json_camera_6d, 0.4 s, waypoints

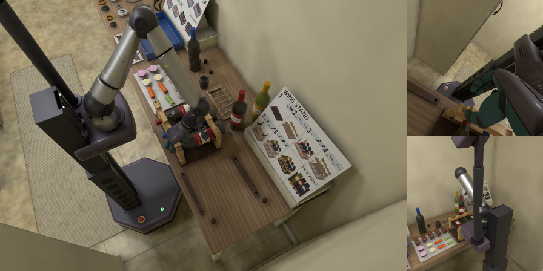R -107 50 1163, 0 49 87, -89 39 -22, 38, tips 15 21 124, 23 73 125, 7 74 126, -10 40 66, -21 39 59. Base. Camera 1255, -2 -49 -87
{"arm": {"position": [-0.107, 0.050, 1.163], "rotation": [0.449, 0.780, -0.435, -0.893, 0.394, -0.217], "gripper": 0.038, "thumb": [0.015, 0.021, 0.124], "index": [0.023, 0.073, 0.125], "middle": [0.007, 0.074, 0.126], "ring": [-0.010, 0.040, 0.066], "little": [-0.021, 0.039, 0.059]}, "base": [0.000, 0.000, 0.000]}

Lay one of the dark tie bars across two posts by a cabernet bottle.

{"arm": {"position": [-0.060, 0.217, 1.189], "rotation": [0.459, 0.773, -0.438, -0.888, 0.407, -0.212], "gripper": 0.038, "thumb": [0.015, 0.021, 0.124], "index": [0.023, 0.073, 0.125], "middle": [0.007, 0.074, 0.125], "ring": [-0.010, 0.040, 0.066], "little": [-0.021, 0.039, 0.059]}, "base": [0.000, 0.000, 0.000]}
